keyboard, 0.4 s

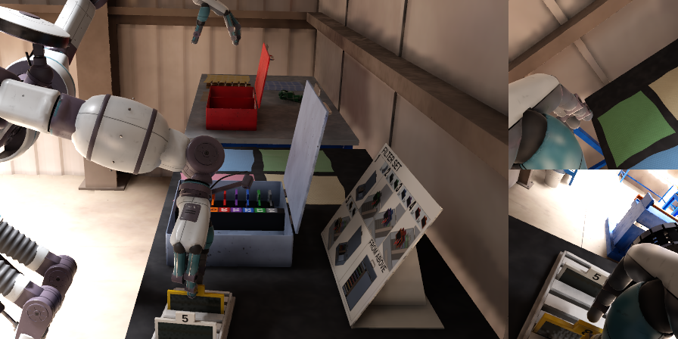R -101 597 990, 0 100 -4, -22 -4 -97, 7, tips 22 39 153, 24 77 155, 9 54 92. L -129 254 2050, 0 100 0, -100 0 -3, 119, tips 21 13 152, 30 -130 154, 6 -130 154. Base. Camera 1535, 1 34 94, 100 -3 0

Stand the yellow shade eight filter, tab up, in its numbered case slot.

R> x7 thumb 0 7 0 index 1 -8 0
